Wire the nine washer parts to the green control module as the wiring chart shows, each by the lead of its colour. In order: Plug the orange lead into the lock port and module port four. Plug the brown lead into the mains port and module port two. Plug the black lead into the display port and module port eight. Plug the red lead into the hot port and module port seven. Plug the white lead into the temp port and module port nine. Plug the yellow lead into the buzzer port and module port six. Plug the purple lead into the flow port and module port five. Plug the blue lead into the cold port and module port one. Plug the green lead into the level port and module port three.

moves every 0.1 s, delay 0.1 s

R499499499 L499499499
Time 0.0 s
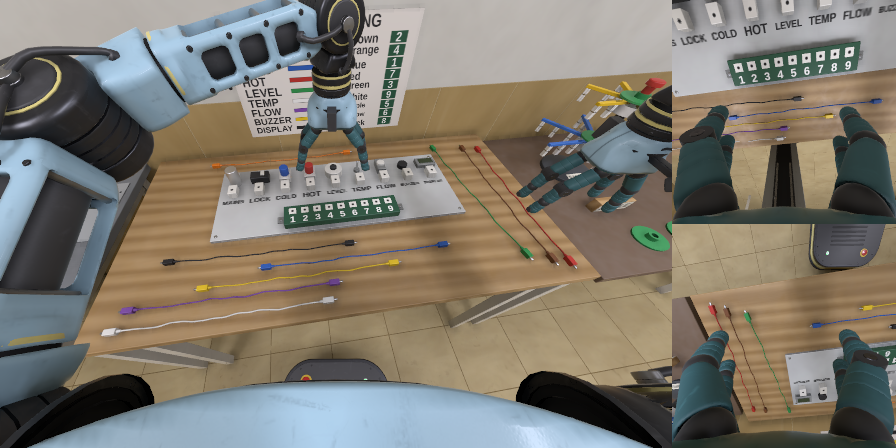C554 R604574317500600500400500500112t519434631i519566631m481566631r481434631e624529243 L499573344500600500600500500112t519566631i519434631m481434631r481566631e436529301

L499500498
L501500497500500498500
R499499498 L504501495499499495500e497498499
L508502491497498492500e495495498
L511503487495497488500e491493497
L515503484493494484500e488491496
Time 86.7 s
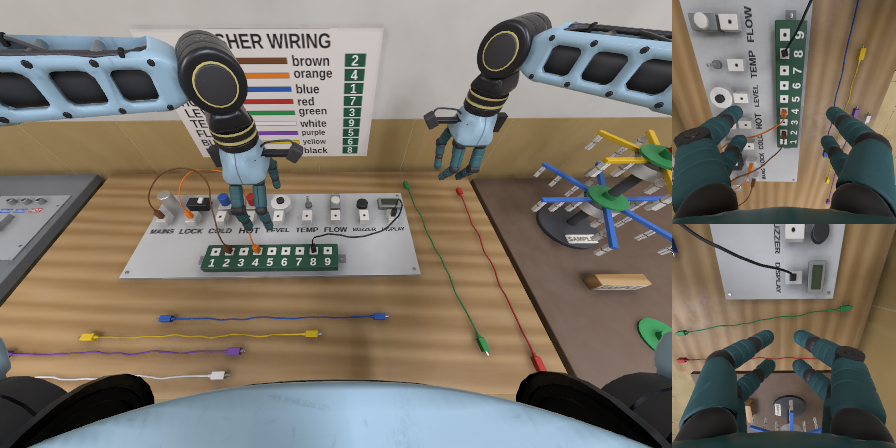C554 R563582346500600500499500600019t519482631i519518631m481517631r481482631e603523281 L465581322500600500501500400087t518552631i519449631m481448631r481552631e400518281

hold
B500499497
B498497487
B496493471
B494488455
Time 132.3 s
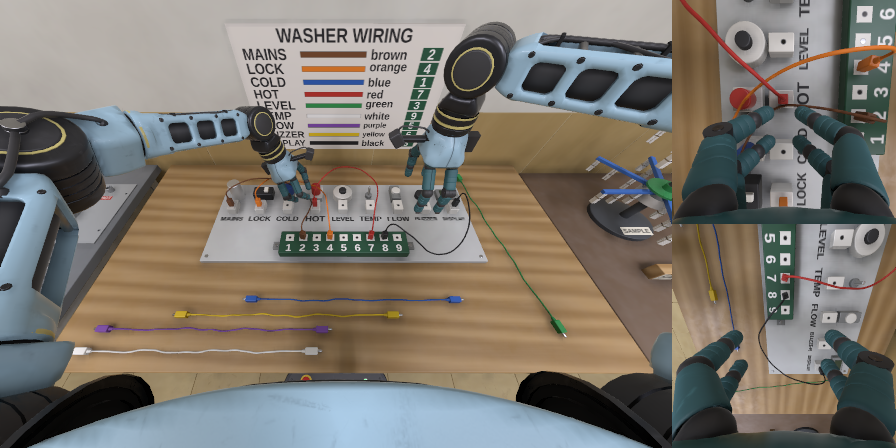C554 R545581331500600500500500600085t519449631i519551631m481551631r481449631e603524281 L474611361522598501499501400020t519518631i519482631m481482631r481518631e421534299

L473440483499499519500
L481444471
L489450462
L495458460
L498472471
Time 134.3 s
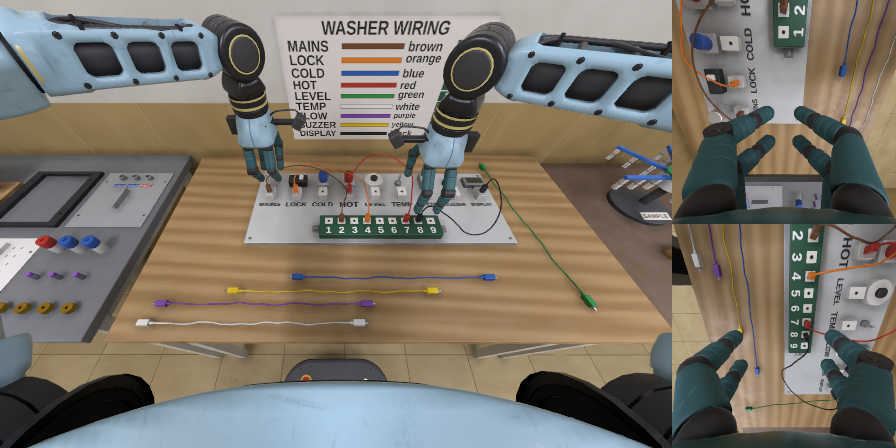C554 R545581331499600500500500600085t519449631i519551631m481551631r481449631e600524280 L465582346500600500500500400020t519518631i519482631m481482631r481518631e410518288

B471553500
B474549500
B478543500
B482535500
B486526500
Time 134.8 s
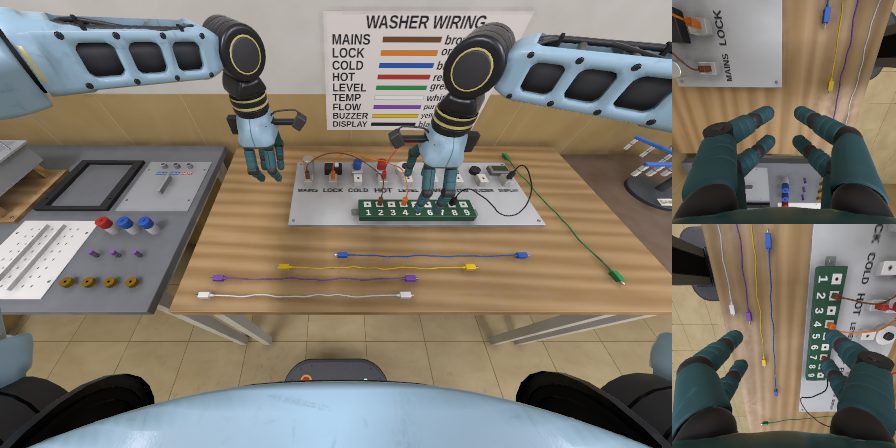C554 R545581332500600500500500600085t519449631i519551631m481551631r481449631e603524281 L465583347501600500500500400020t519518631i519482631m481482631r481518631e413518290

B491516500
hold
hold
hold
hold
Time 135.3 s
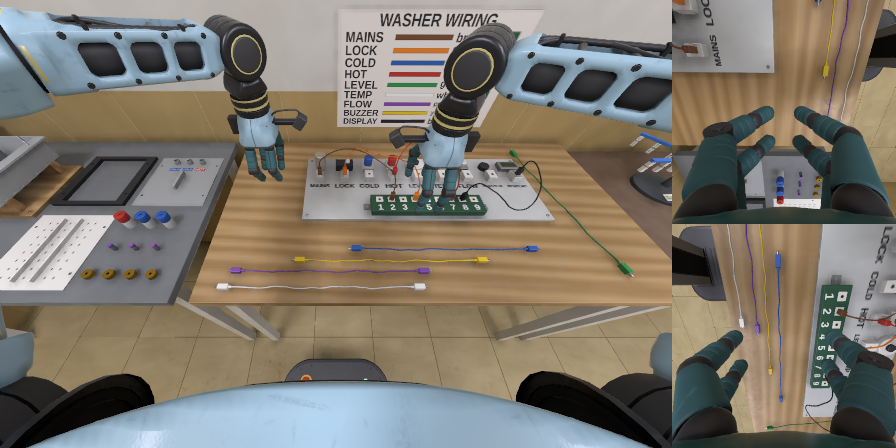C554 R545582331499600500500500600085t519449631i519551631m481551631r481449631e603524282 L465583347500600500500500400020t519518631i519482631m481482631r481518631e414518290

hold
hold
hold
hold
R501500498t500501500i500499500r500501500 L499500498
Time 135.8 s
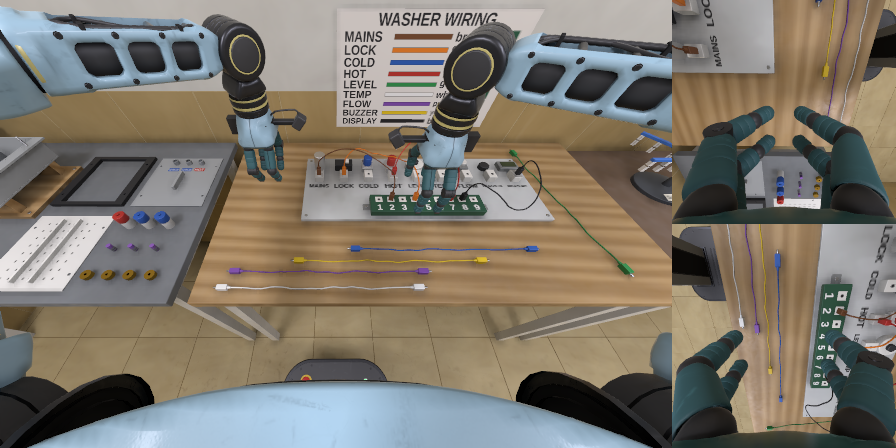C554 R545581331500600500500500600085t519449631i519551631m481551631r481449631e604524281 L465583346500600500500500400020t519518631i519482631m481482631r481518631e414518290

R503499489500500497500t500512500i500488500m500489500r500512500 L492499489500500502500
R506499478500500493500 L484499479500500504500
R508500466500500485500t500512500i500488500m500489500r500512500 L474499466500500508500
R510502459500500479500t500512500i500488500m500489500r500512500 L467500457500500512500
R509504457500501473500t500512500i500488500m500489500r500512500e483482505 L462501450499499518500
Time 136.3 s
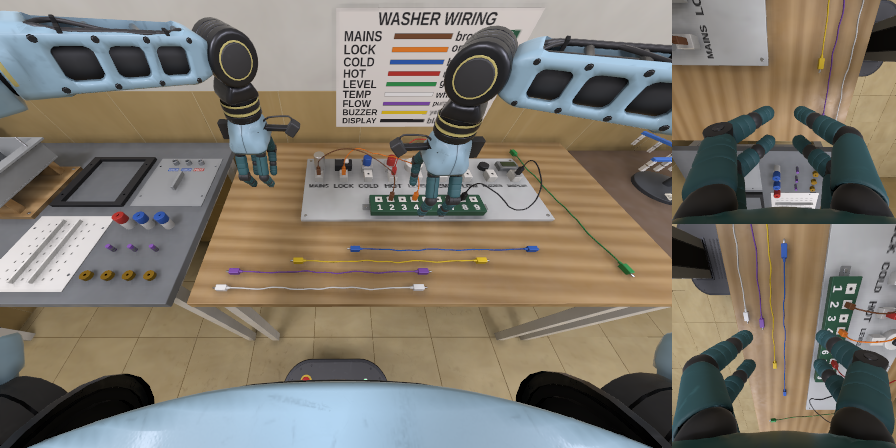C554 R547582323510599500500500600059t519463631i519539631m481540631r481461631e604522279 L459583339494600500499500400020t519518631i519482631m481482631r481518631e406515284

R508508458500501469500t500512500i500488500m500488500r500512500e472480512 L459504446499499524500e482494481
R507514462499501467500t500512500i500488500m500488500r500512500e462481519 L459507444499499530500e491493486
R506520467499501466500t500505500i500488500m500487500r500512500 L460512444499499534500e501491493
R505531472499501469500t500505500i500495500m500494500r500506500 L463522447499499536500e515490505
R504542476500500472500t500503500i500495500m500494500r500505500 L468534451499499536500e527495518
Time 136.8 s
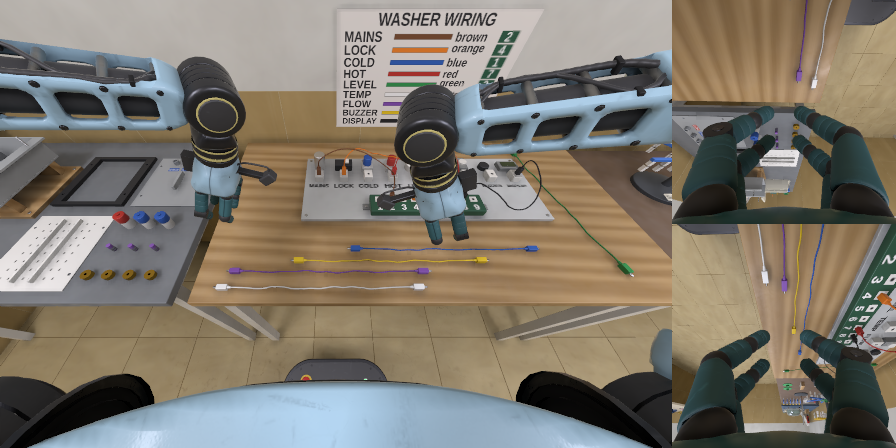C554 R552587308553585499502500600026t519479631i519521631m481523632r481479631e589515288 L441586316457590500500501400020t519518631i519482631m481482631r481518631e403512279

R503552481500500479500t500504499i500496498m500495498r500505498 L474548460499499531500e534507531
R502557485500500486500t500508497i500488496m500487496r500512496 L480558469499499524500e536520538
R502555489500500493500t500501500i500499500m500498500r500501500 L486560478e523533535
R502550492 L490556485499500506500e509542528
R501541494r500495502 L494548489e498543520
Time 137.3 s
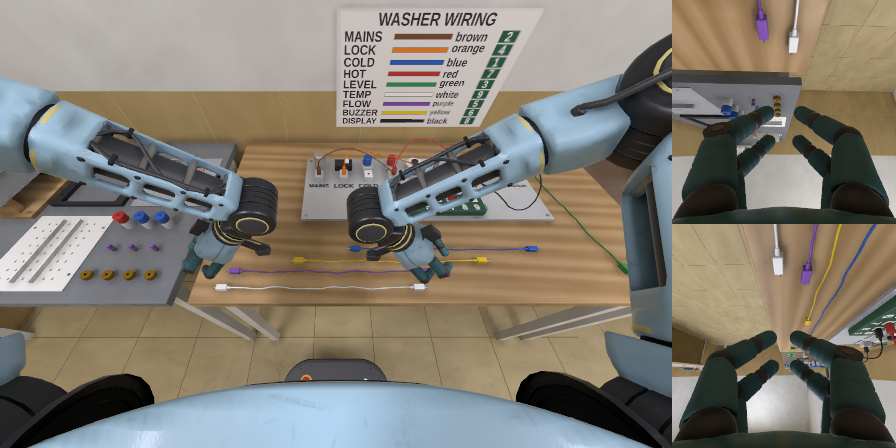C554 R553609301574568498502500600014t519484630i519514630m481515630r481486630e572526299 L430607302427568499502500400020t519518631i519482631m481482631r481518631e414521292

R500532495 L496538492e494538513
R500520497t500499500 L498523495e493525506
hold
L501503499
hold
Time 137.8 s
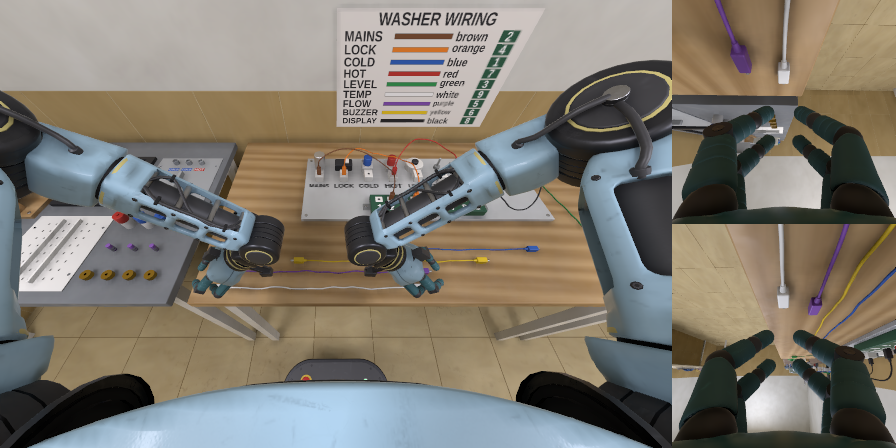C554 R553620299573568499502500600019t519482631i519517631m481517631r481482631e570532301 L429620300427568499501500400020t519518631i519482631m481482631r481518631e413531295

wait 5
R501500499
hold
hold
hold
R500508499500499500500 L500508499501501500500
R500517499 L500517499e500516505
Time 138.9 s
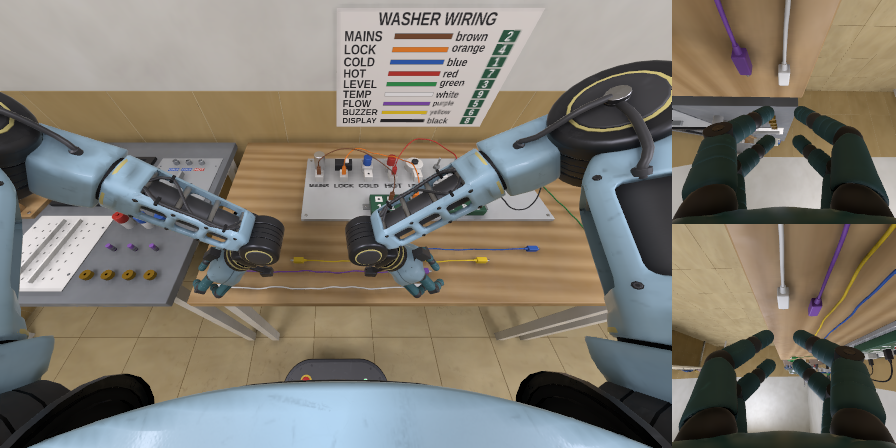C554 R554620300573568499502500600019t519482631i519517631m481517631r481482631e570532301 L429620300427568499501500400020t519518631i519482631m481482631r481518631e413531295

R500524499500498500500 L500524499e498525506
R500525499 L500525499501501500500e500525506
R499522499 L500523499
R500517499 L500518499
R500511499 L500511499
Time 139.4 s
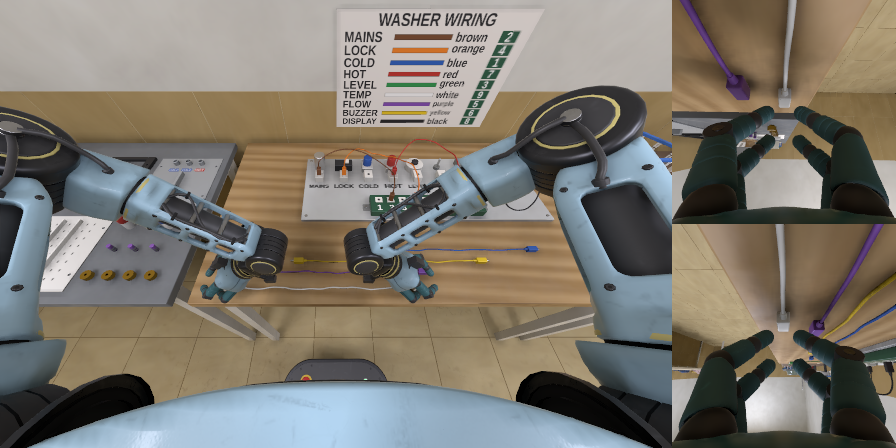C554 R553630300573568500500500600019t519482631i519517631m481518631r481482631e567539303 L429630300427568500500501400020t519518631i519482631m481482631r481518631e414541298

hold
hold
hold
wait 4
Rt500504500i500496500m500495500r500505500 Lt500495500i500504500m500505500r500495500
R501500499
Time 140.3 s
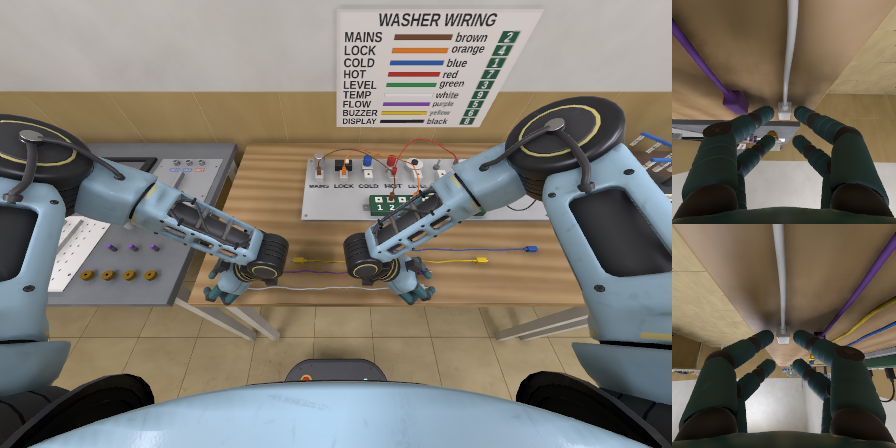C554 R553632300573568500500500600019t519482631i519517631m481517631r481482631e566540303 L428632300427568501500501400020t519518631i519482631m481482631r481518631e414542298

Rt500504500i500496500m500495500r500505500 Lt500495500i500504500m500505500r500495500e494506498
Rt500505500i500496500m500495500r500505500 Lt500495500i500504500m500505500r500495500
Rt500501500i500499500m500498500r500502500 L500500498t500499500i500499500m500505500r500495500
Rt500509496i500486494m500486494r500514494 L500500498t500501500m500505500r500495500
Rt500516491i500473485m500475485r500524485 Lm500505500r500495500
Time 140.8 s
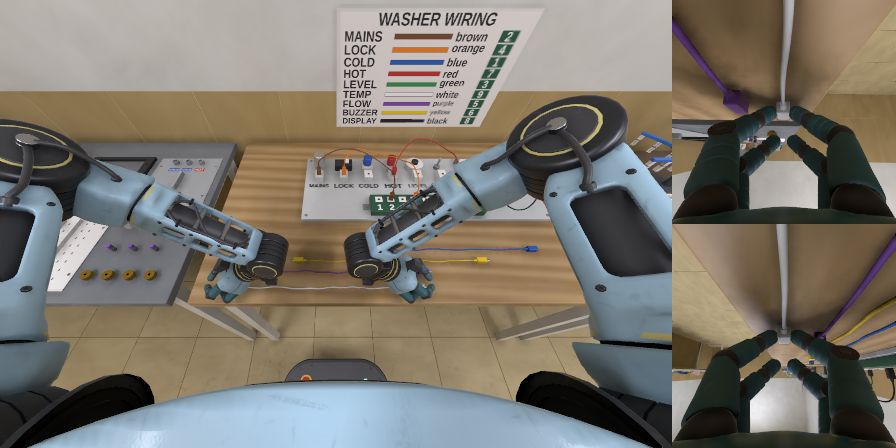C554 R553632300573568500500500600011t519487631i519514631m481511631r481489631e567540303 L428632300427568501500501400012t519513631i519484631m481490631r481510631e413543298

Rt500518490i500471483m500475484r500525484 Li500501500m500505500r500495500
Rt500517492i500472484m500479487r500521487 Lt500494498i500508497m500506497r500493497
Rt500518492i500471483m500478486r500522486 Lt500484493i500522490m500519489r500480488
Rt500519491i500469482m500476485r500524485 Lt500476487i500533480m500530478r500469477
Lt500476487i500535478m500532476r500468476
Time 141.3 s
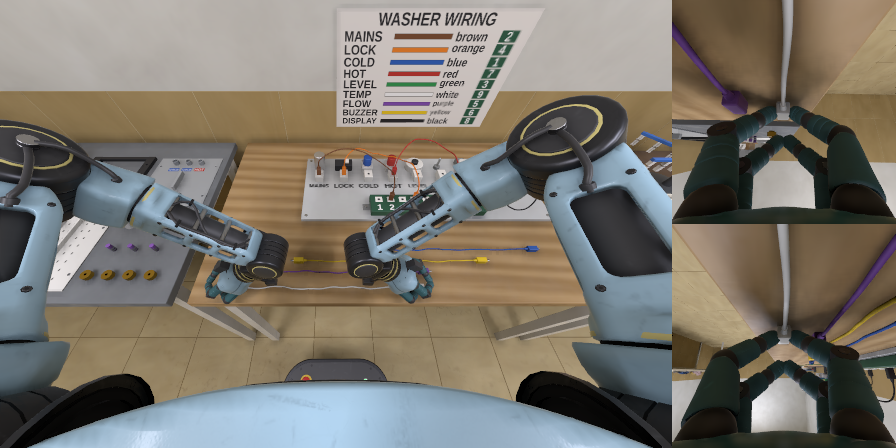C554 R553632300573568500500500600007t519489630i519512630m481505628r481495628e567540303 L428632300427568501500501400008t519511630i519486630m481494630r481505630e413543298

hold
Lt500478488
Rt500518492i500471483m500477486r500522486
hold
hold
Rt500517492i500472484m500479486r500521487
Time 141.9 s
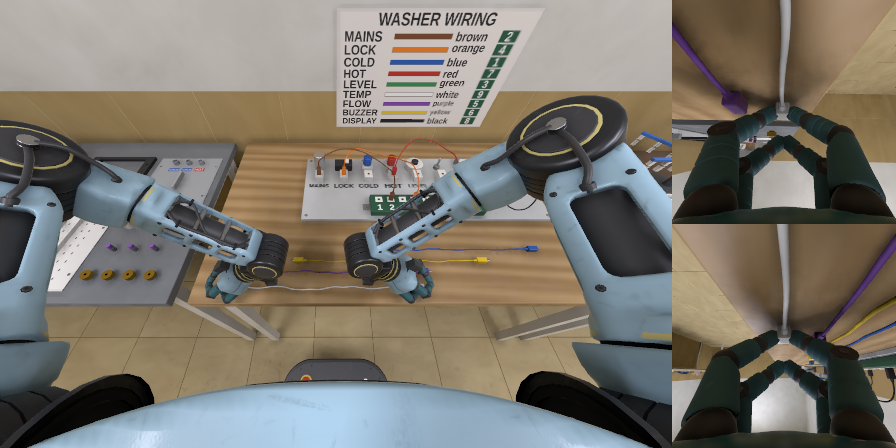C554 R553632300573568500500500600007t519488630i519512630m481505629r481495628e567540303 L428632300427568501500501400007t519510630i519486630m481495630r481505630e413543298

Le497504499
Rt500516492i500473485m500480487r500520488
Rm500480488 L500500499
R500501499
Rt500516493 L500501499
